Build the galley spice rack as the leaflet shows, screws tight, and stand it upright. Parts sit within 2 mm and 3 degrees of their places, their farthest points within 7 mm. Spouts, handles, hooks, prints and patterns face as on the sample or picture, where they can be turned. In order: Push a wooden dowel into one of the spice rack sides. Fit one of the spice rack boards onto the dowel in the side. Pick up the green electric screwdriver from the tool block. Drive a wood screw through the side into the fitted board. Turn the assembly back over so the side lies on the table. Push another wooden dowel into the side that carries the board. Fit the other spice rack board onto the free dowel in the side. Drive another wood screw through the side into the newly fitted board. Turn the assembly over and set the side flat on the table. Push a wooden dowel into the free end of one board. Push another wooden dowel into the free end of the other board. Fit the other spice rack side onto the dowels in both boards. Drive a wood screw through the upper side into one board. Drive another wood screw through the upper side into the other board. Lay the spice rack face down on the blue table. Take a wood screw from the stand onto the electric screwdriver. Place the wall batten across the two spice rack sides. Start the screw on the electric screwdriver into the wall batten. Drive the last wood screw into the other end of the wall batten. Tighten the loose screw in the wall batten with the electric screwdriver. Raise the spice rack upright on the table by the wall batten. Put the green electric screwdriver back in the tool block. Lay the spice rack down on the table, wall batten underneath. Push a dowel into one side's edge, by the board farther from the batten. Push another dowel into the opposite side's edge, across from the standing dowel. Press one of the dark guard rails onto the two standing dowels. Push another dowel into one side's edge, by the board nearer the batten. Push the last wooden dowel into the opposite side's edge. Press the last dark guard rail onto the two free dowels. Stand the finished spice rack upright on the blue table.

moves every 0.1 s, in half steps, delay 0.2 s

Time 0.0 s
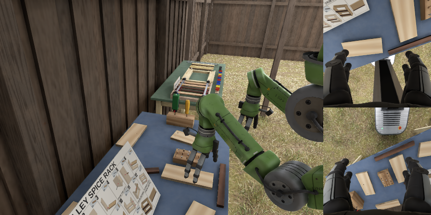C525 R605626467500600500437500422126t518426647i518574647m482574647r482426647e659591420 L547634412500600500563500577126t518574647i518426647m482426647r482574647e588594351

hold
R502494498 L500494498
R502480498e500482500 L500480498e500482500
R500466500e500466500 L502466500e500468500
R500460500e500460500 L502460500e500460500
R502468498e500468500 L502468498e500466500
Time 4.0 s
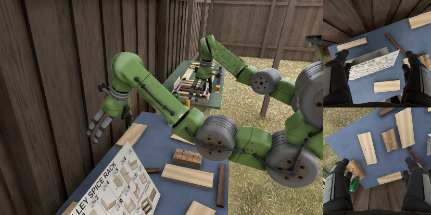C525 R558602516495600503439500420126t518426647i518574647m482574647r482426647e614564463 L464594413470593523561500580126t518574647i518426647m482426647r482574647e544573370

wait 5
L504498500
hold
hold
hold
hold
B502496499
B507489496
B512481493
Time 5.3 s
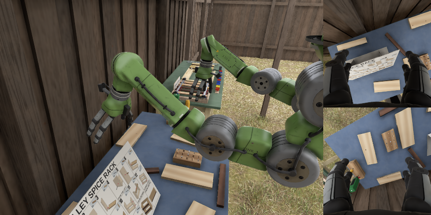C525 R558602516495600503439500420126t518426647i518574647m482574647r482426647e614564463 L464594413470593523561500580126t518574647i518426647m482426647r482574647e545573370

B517474490
B521466488
B525459485
B528454483
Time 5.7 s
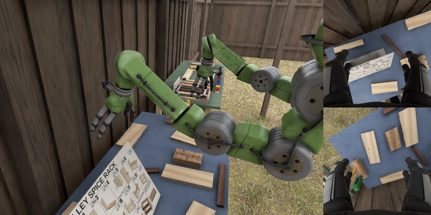C525 R562601524496600504438500422126t518426647i518574647m482574647r482426647e616565472 L465594423471593524562499578126t518574647i518426647m482426647r482574647e545573380

B531449481
B533445480
B535442479
B536440479
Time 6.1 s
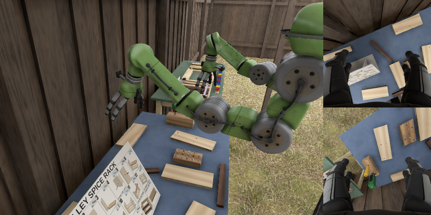C525 R572602551496600504434500425126t518426647i518574647m482574647r482426647e624565495 L471594454472593525566500575126t518574647i518426647m482426647r482574647e549573406

B537439478
B537439478
B536440478
B535442479
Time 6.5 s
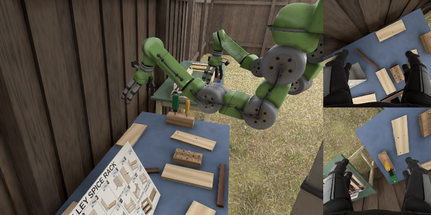C525 R588602584496600504430500429126t518426647i518574647m482574647r482426647e637564524 L481594493473593527570500571126t518574647i518426647m482426647r482574647e556573440

B533445480
R502496494 B531449481
B528455483
B524461485
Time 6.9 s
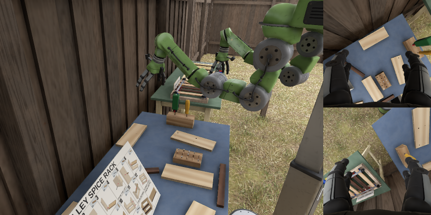C525 R606602616496600504425499434126t518426647i518574647m482574647r482426647e650564552 L494594532475593528575500567126t518574647i518426647m482426647r482574647e565573474

B520467488
B516474491
B512482493
B507489496
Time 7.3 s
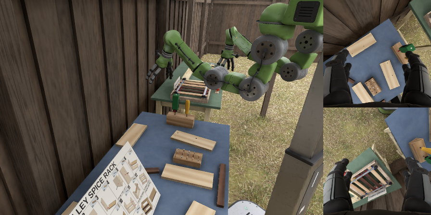C525 R620602637496600504422499437126t518426647i518574647m482574647r482426647e661564572 L504594559476593529578500563126t518574647i518426647m482426647r482574647e572573497

hold
hold
hold
hold
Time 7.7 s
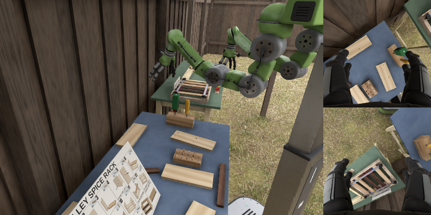C525 R624602643496600504422499438126t518426647i518574647m482574647r482426647e665564578 L507594566477593529578500562126t518574647i518426647m482426647r482574647e574573504

hold
hold
hold
hold
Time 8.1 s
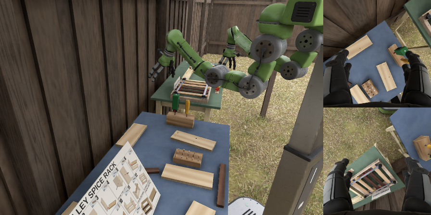C525 R623601642496600504422500438126t518426647i518574647m482574647r482426647e664564578 L506594565477593530578500562126t518574647i518426647m482426647r482574647e574573504

hold
hold
L503506490500496498500t500495500i500505500m500505500r500495500
L507516483500492496500t500490500i500510500m500510500r500490500
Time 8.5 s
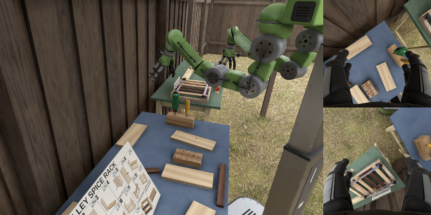C525 R624602643496600504422500438126t518426647i518574647m482574647r482426647e664564578 L507594566477593530578500562126t518574647i518426647m482426647r482574647e574573504

L508524475498490494500t500488500i500512500m500512500r500488500
L510526471497486492500t500490500i500511500m500511500r500489500
L511534465497484490500t500493500i500511500m500511500r500489500
L513538459497482488500t500495500i500511500m500511500r500489500
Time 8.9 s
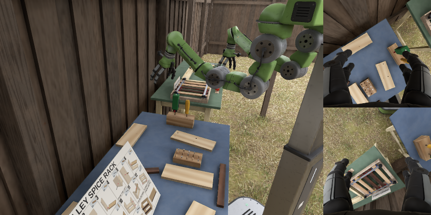C525 R623602643496600504422500438126t518426647i518574647m482574647r482426647e664564578 L507597563477593528576499565118t518567647i518433647m482433647r482567647e575575503

L514544453497478486500t500495500i500511500m500511500r500489500
L514548449497476486500t500494500i500511500m500511500r500489500
L516554447495474486500t500493500i500511495m500511495r500489495
L518556444495474484500t500492500i500511491m500511491r500489491
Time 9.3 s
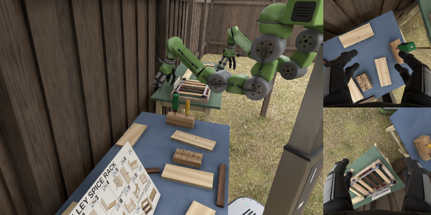C525 R623602643496600504422500438126t518426647i518574647m482574647r482426647e664564578 L510606555482596523565494575092t518556647i518448647m482448647r482552647e578579499

L518558442495474484500t500491499i500512485m500512485r500488485
L518556442495474484500t500491496i500511488m500511488r500488488
L518558442495474484500t500491492i500511492m500511492r500489492
L518558442495474484500t500491489i500511497m500511497r500489497
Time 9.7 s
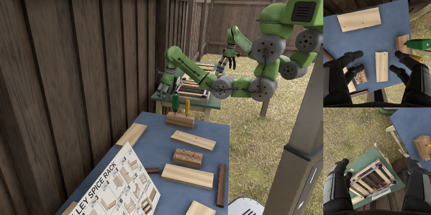C525 R623602643496600504422500438126t518426647i518574647m482574647r482426647e664564578 L513616544488598518551490585071t518549647i518461641m482461641r482539641e581584493

L520556442495472484500t500488487i500510499m500510499r500490499
L520556442495472484500t500490491r500495500
L520556442495474484500t500492495i500505500m500505500r500495500
L518556442495474484500t500494499i500505500m500505500r500495500
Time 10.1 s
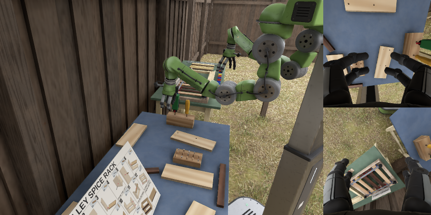C525 R623602643496600504422500438126t518426647i518574647m482574647r482426647e664564578 L517630531497599513530488595042t518534635i518476631m482476631r482524631e585589488

L518556442495472486500t500495500
L520558442495472486500t500493500
L522556442495474486500t500494500
L522554444497474486500t500495500
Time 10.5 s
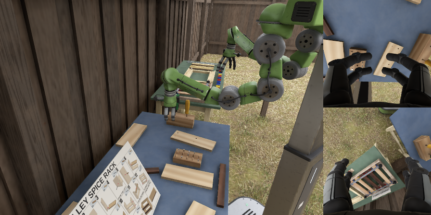C525 R623602643496600504422500438126t518426647i518574647m482574647r482426647e664564578 L520641520505599510512489599028t518526631i518481631m482481631r482519631e587593483

L524556444495472486500t500499499i500502499m500502499r500498499
L526556444495472488500t500496498i500508497m500508497r500492497
L526552446495474490500t500499500i500501500m500501500r500499500
L524546452495474492500t500498501i500498501m500498501r500502501
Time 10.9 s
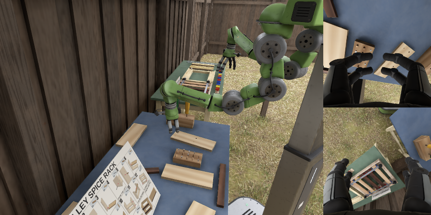C525 R623602643496600504422500438126t518426647i518574647m482574647r482426647e664564578 L525655507515598509488492599019t518519631i518483630m482483630r482517630e590597480

L523542458496476494500t500500501
L521540462496476496500
L520538468496478496500
L518534477496478498500
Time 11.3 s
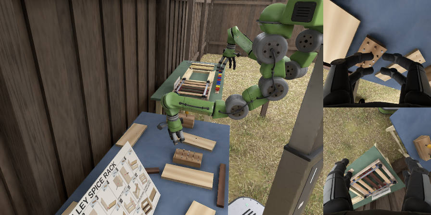C525 R623602643496600504422500438126t518426647i518574647m482574647r482426647e664564578 L530665497519598510469497595017t518517631i518484630m482484630r482516630e594601477

L513528485496482500500
L507524491498486502500
L504520496
L502516498
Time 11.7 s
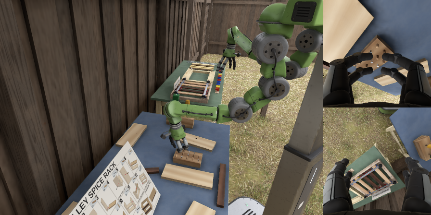C525 R623602643496600504422500438126t518426647i518574647m482574647r482426647e664564578 L533673491519598510454500589018t518517630i518483630m482483630r482517631e598604475

L502510500
L502504500
hold
hold
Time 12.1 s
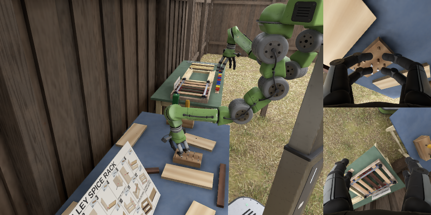C525 R623602643496600504422500438126t518426647i518574647m482574647r482426647e664564578 L534676491518598511451500587018t518517630i518483630m482483630r482517631e598605475

L504512500498500500500
L504528504
L504532504
L502528502
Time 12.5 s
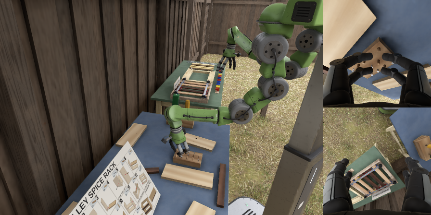C525 R623602643496600504422500438126t518426647i518574647m482574647r482426647e664564578 L534679491518598510452500587018t518517630i518483630m482483630r482517631e598605475

L502520500
L502514498
L502508498
hold
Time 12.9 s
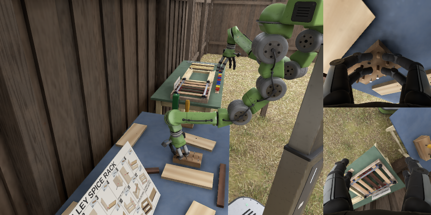C525 R623602643496600504422500438126t518426647i518574647m482574647r482426647e664564578 L534684492519598510452501588018t518517630i518483630m482483630r482517631e598607475

hold
hold
Lt500500501i500499501
Lt500499501r500499500
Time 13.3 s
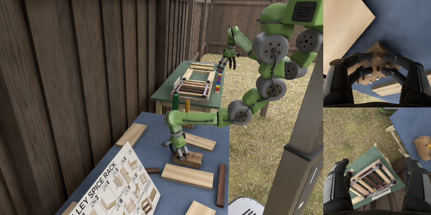C525 R624602643496600504422500438126t518426647i518574647m482574647r482426647e664564578 L534685492518598510452500587017t518517630i518484630m482483630r482517631e597607475

L502498500t500495501i500504501m500505500r500495500
L500492498
L500492498t500496500i500505500m500505500r500495500
Lt500497500i500505500m500505500r500495500
